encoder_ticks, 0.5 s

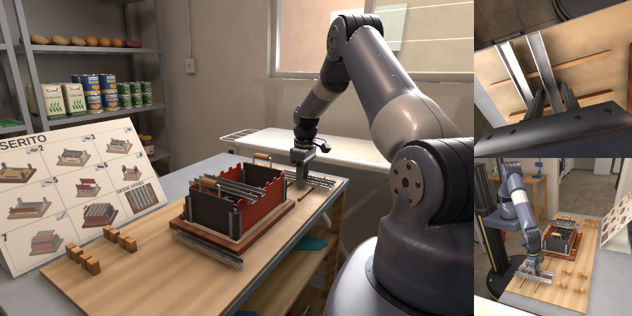R joints 48 61 63 0 56 -49, 442 -419 35, 0 0 -100, -1 100 0, 36. Torso joints 535. Base. Camera 77 462 427, 56 -77 -31, -81 -59 -1
2591,2744,2763,2051,2685,1495,36,535,0,0,2048

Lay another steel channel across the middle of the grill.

2591,2744,2763,2051,2685,1495,2,535,0,0,2048
